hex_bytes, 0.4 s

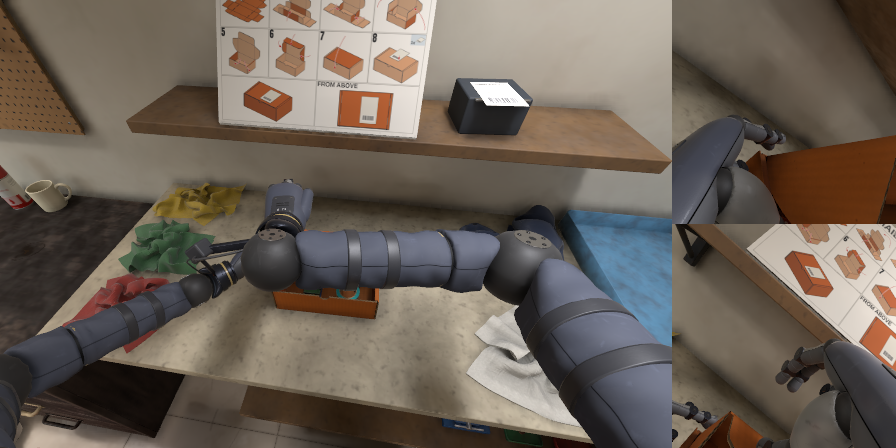R -94 385 406, 1 85 53, -5 -53 85, 54, tips 15 12 124, 23 81 125, 6 81 126, -10 40 66, -21 39 59. L -117 549 458, 100 9 4, 4 2 -100, 96, tips 15 12 123, 23 -104 125, 6 -107 125, -10 -40 66, -21 -39 60. Base. Head 8 45. Camera 1464, 0 71 71, 100 0 0

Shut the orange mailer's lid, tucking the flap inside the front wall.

8008008008008008006C07F48057FF8008008008008008008008008008008008007FF80480E800800800000800800800800800800800800800800800800800800800800800800800800
